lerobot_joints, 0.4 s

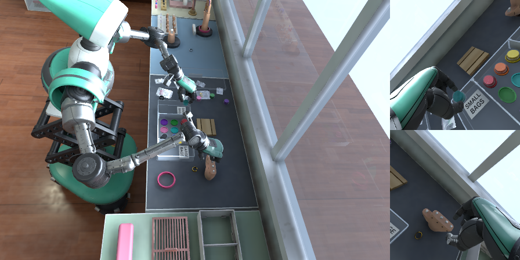R joints 78 72 -49 101 78 -70 11, 582 -337 925, 0 1 -100, 97 26 0, 20, tips 15 22 124, 15 71 125, 6 43 74, -10 40 66, -22 39 60. L joints 75 37 -66 123 39 -91 62, 495 36 841, 1 0 -100, -98 18 -1, 14, tips 15 -26 124, 15 -66 126, 7 -45 63, -10 -42 56, -22 -42 51. Torso joints 154. Base. Camera 401 -926 1827, 11 62 -78, 99 0 14
{"right_j1.pos": 78.0, "right_j2.pos": 71.7, "right_j3.pos": -49.3, "right_j4.pos": 101.3, "right_j5.pos": 78.3, "right_j6.pos": -70.5, "right_j7.pos": 11.4, "right_grip.pos": 21, "right_thumb_x.pos": 14.7, "right_thumb_y.pos": 22.2, "right_thumb_z.pos": 124.1, "right_index_x.pos": 15.2, "right_index_y.pos": 71.4, "right_index_z.pos": 125.2, "right_middle_x.pos": 6.4, "right_middle_y.pos": 42.9, "right_middle_z.pos": 73.8, "right_ring_x.pos": -10.2, "right_ring_y.pos": 40.5, "right_ring_z.pos": 65.9, "right_little_x.pos": -21.7, "right_little_y.pos": 38.9, "right_little_z.pos": 59.7, "left_j1.pos": 74.7, "left_j2.pos": 36.9, "left_j3.pos": -65.6, "left_j4.pos": 123.1, "left_j5.pos": 38.5, "left_j6.pos": -90.7, "left_j7.pos": 62.5, "left_grip.pos": 14, "left_thumb_x.pos": 15.0, "left_thumb_y.pos": -26.5, "left_thumb_z.pos": 124.1, "left_index_x.pos": 14.8, "left_index_y.pos": -66.0, "left_index_z.pos": 125.7, "left_middle_x.pos": 6.9, "left_middle_y.pos": -44.6, "left_middle_z.pos": 62.7, "left_ring_x.pos": -9.7, "left_ring_y.pos": -42.0, "left_ring_z.pos": 56.1, "left_little_x.pos": -21.8, "left_little_y.pos": -41.7, "left_little_z.pos": 50.9, "t1.pos": 153.6, "forward.pos": 0.0, "left.pos": 0.0, "turn_left.pos": 0.0}

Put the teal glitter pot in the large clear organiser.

{"right_j1.pos": 78.0, "right_j2.pos": 71.8, "right_j3.pos": -49.2, "right_j4.pos": 101.3, "right_j5.pos": 78.4, "right_j6.pos": -70.5, "right_j7.pos": 11.4, "right_grip.pos": 21, "right_thumb_x.pos": 14.8, "right_thumb_y.pos": 22.2, "right_thumb_z.pos": 124.1, "right_index_x.pos": 15.0, "right_index_y.pos": 70.7, "right_index_z.pos": 125.2, "right_middle_x.pos": 6.3, "right_middle_y.pos": 43.5, "right_middle_z.pos": 73.2, "right_ring_x.pos": -10.3, "right_ring_y.pos": 40.7, "right_ring_z.pos": 65.2, "right_little_x.pos": -21.2, "right_little_y.pos": 39.3, "right_little_z.pos": 59.4, "left_j1.pos": 75.7, "left_j2.pos": 21.7, "left_j3.pos": -71.2, "left_j4.pos": 117.9, "left_j5.pos": 34.2, "left_j6.pos": -93.3, "left_j7.pos": 64.4, "left_grip.pos": 0, "left_thumb_x.pos": 15.9, "left_thumb_y.pos": -38.8, "left_thumb_z.pos": 121.2, "left_index_x.pos": 17.0, "left_index_y.pos": -54.2, "left_index_z.pos": 122.6, "left_middle_x.pos": 6.9, "left_middle_y.pos": -44.1, "left_middle_z.pos": 63.4, "left_ring_x.pos": -9.8, "left_ring_y.pos": -42.2, "left_ring_z.pos": 56.0, "left_little_x.pos": -21.4, "left_little_y.pos": -41.7, "left_little_z.pos": 50.8, "t1.pos": 153.5, "forward.pos": 0.0, "left.pos": 0.0, "turn_left.pos": 0.0}
